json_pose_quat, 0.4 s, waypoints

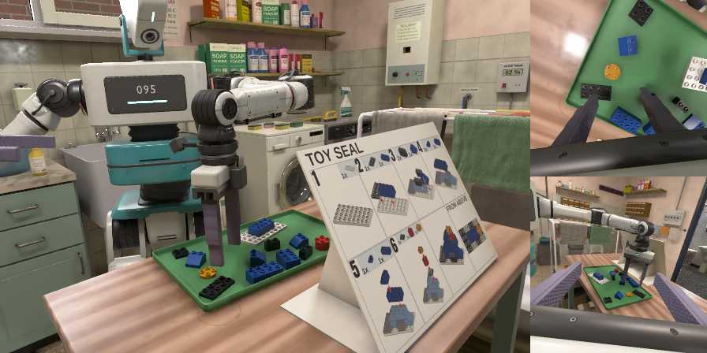R 424 -192 257, 9 99 -7, 100 -9 0, 128. L 551 147 62, -2 1 -100, -88 48 2, 73. Base. Camera 1170 96 358, -95 20 -25, 22 98 -4
{"right": {"position": [0.424, -0.192, 0.257], "rotation": [0.459, -0.540, -0.494, -0.504], "gripper": 0.128}, "left": {"position": [0.551, 0.147, 0.062], "rotation": [0.006, 0.509, -0.861, -0.009], "gripper": 0.073}, "base": [0.000, 0.000, 0.000]}

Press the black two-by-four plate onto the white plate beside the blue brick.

{"left": {"position": [0.585, 0.127, 0.046], "rotation": [0.004, 0.394, -0.919, -0.005]}, "base": [-0.001, 0.000, 0.000]}
